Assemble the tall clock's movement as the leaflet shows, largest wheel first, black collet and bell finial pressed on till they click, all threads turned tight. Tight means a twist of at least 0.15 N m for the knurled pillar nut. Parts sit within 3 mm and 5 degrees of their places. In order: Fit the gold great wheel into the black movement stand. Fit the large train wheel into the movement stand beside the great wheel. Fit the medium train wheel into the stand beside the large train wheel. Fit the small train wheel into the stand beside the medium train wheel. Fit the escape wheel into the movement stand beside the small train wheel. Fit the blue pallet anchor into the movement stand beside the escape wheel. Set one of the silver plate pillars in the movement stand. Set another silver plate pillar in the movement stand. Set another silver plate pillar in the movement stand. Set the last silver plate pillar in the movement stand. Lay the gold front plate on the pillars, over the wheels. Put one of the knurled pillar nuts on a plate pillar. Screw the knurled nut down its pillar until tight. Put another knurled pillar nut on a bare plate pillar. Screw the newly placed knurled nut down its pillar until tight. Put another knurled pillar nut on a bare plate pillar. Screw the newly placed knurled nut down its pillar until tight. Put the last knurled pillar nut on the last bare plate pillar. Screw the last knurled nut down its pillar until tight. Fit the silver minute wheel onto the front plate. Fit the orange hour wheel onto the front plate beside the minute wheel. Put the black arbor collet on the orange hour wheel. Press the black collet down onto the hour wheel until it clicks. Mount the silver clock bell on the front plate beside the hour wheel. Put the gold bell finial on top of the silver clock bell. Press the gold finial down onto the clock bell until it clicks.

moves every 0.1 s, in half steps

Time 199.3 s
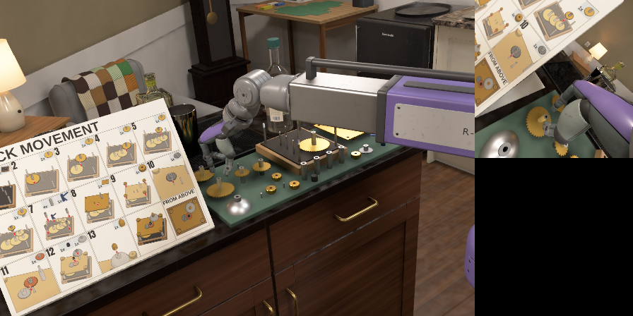C527 R473633497500600500416500554009t515528622i515567623m506537587r491532578l482532570e520582471

R500536502
R500530500
R502520498
R502510498
R502504500
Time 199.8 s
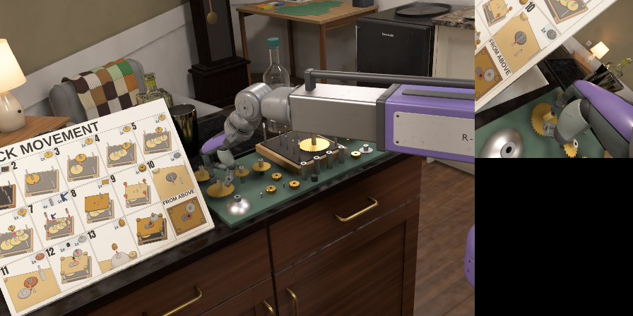C527 R473639497500600500416500554009t515528622i515567623m506537587r491532578l482532570e520588471

hold
hold
R502498498
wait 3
Rt500505500i501496500
Rt500506499i501494499
Rt500506499
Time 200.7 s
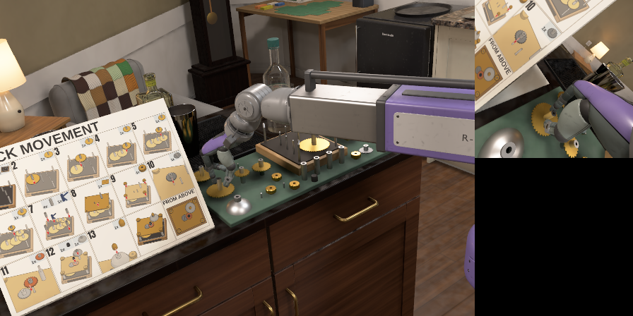C527 R473639497500600500416500554002t515533622i516562622m506537587r491532578l482532570e520589471

Rt500505500
Ri500502500
Rt500503500
Rt500504500i499503501
Rt500504500i499503501
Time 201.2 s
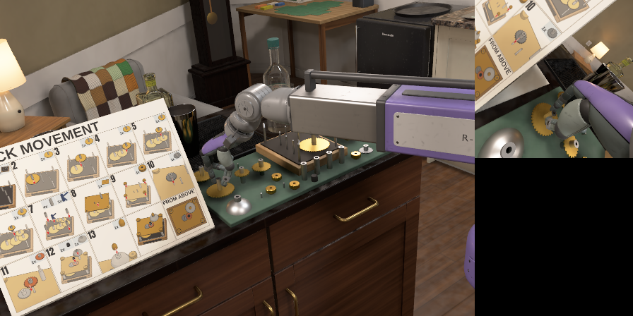C527 R473639497500600500416500554000t515538622i516565622m506537587r491532578l482532570e520589471

Rt500504500i500501500
Rt500505500i501497500
Rt500500499i500498500
Rt500499499
Rt500504499i500501500
